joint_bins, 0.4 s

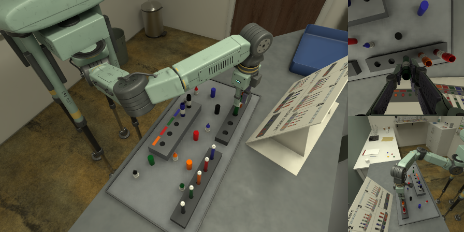R joints 15 109 -83 81 -72 99 -111, 718 268 119, 0 0 -100, 0 100 0, 17. Torso joints 573. Base. Camera 934 -261 707, -46 42 -78, 73 69 -5

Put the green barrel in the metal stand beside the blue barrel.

154 143 146 148 147 138 131 16 128 128 128 128
